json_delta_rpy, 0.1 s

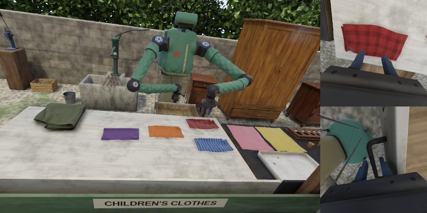R 270 -1 713, 3 0 -100, 100 0 3, 34. L 738 151 912, 0 0 -100, 0 -100 0, 49. Base. Camera 1838 -406 1565, -86 14 -48, 9 99 12

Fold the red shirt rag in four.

{"right": {"position": {"x": 0.2, "y": -0.4, "z": 12.0}}}
